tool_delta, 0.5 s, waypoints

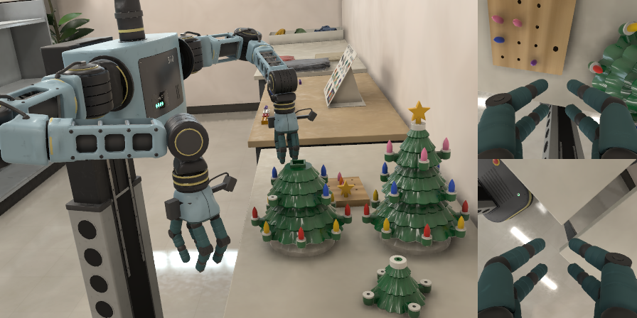R -106 441 753, 0 100 0, 66 0 -75, 27, tips 19 -22 131, 19 21 131, -19 21 130, -19 -21 130. L 99 478 1340, 0 100 -1, 10 -1 -99, 22, tips 18 19 131, 19 -19 131, -19 -19 131, -19 18 131. Base. Camera 1406, -3 33 94, 100 9 0

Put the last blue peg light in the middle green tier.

R500500500500500500499i500500500m500500500r500500500 L551369594501501501501t500500500i500500500m500501499r500500500 B500500500
